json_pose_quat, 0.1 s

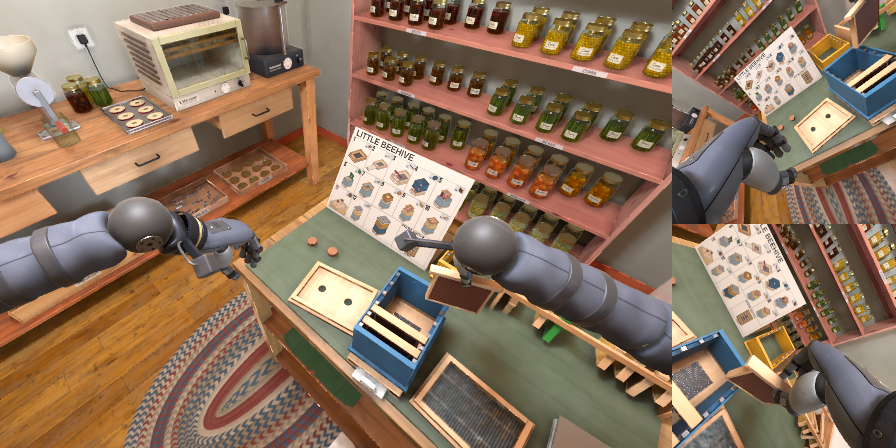R 432 -291 1100, -10 -20 -97, 90 -44 0, 5, tips 15 32 124, 15 60 126, 7 45 62, -10 43 56, -22 42 51. L 501 128 1099, 0 0 -100, -71 71 0, 24, tips 15 -27 124, 21 -66 125, 4 -66 125, -12 -67 122, -28 -68 109. Base. Camera 130 -9 1586, 69 -8 -72, -11 -99 0
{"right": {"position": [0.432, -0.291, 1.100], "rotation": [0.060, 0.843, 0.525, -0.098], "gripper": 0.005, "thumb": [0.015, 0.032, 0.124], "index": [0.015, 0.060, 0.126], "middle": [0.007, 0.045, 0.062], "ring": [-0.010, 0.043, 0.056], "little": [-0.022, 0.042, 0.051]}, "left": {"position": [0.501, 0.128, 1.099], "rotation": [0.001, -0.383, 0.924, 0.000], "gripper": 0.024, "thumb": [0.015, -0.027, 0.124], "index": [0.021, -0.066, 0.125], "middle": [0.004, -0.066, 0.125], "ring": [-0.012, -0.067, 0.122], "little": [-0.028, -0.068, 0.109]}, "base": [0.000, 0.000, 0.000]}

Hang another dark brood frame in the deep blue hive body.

{"right": {"position": [0.436, -0.272, 1.101], "rotation": [0.057, 0.860, 0.497, -0.100], "gripper": 0.000, "thumb": [0.016, 0.044, 0.121], "index": [0.018, 0.049, 0.122], "middle": [0.006, 0.045, 0.062], "ring": [-0.010, 0.044, 0.056], "little": [-0.021, 0.042, 0.051]}, "left": {"gripper": 0.023, "thumb": [0.015, -0.028, 0.124]}}
